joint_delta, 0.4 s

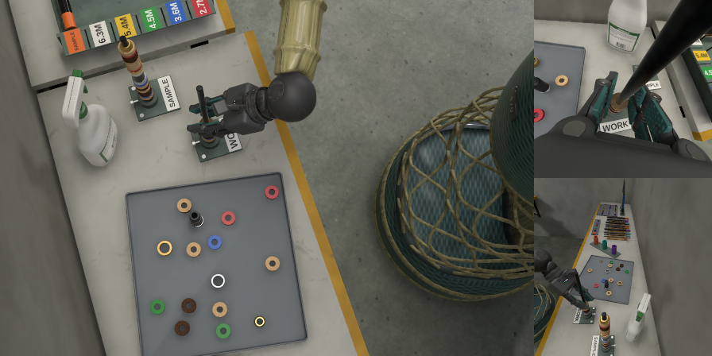R joints 89 28 83 115 40 83 93, 769 39 135, 71 0 -70, 0 -100 0, 28. Torso joints 539. Camera 642 452 1371, -1 -24 -97, -100 -8 2

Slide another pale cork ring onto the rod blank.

R501501500501500500501516
